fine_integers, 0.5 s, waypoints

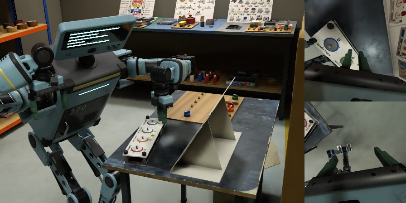R 337 -317 264, 0 -1 -100, 0 -100 1, 109. L 454 154 90, 1 -1 -100, 95 -30 1, 20. Base. Camera 1451 -956 776, -64 67 -37, 74 68 -4
33712,-31706,26388,31334,60,-63,10933,45413,15398,8952,25281,18517,29,2004,0,0,0

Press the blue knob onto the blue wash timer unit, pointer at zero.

33707,-31676,26389,31324,59,-65,10933,41513,35393,6844,24599,19464,11,2004,-14,12,1
